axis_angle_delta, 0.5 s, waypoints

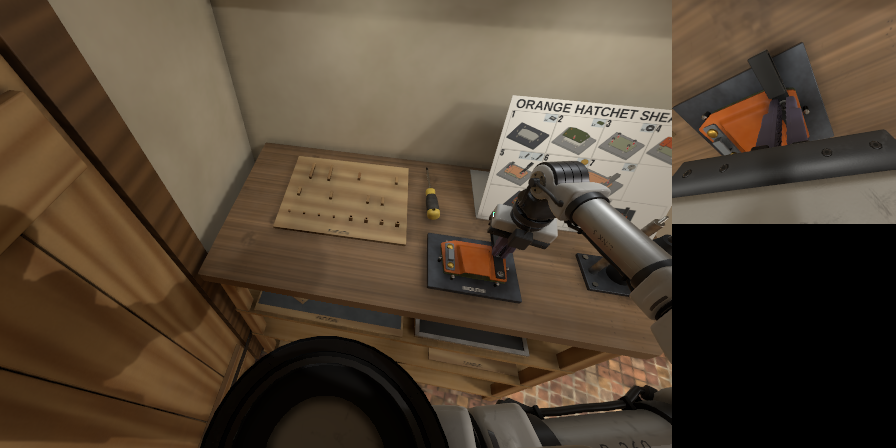R 580 -410 49, 1 -1 -100, -45 -89 0, 7. Base. Camera 244 -7 633, 61 -5 -79, -9 -100 0

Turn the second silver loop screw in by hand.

position: -0.1 0.1 0.1; rotation: -0.01 0.05 1.00 5.5; gripper: 2.2
base: 0.0 0.0 0.0
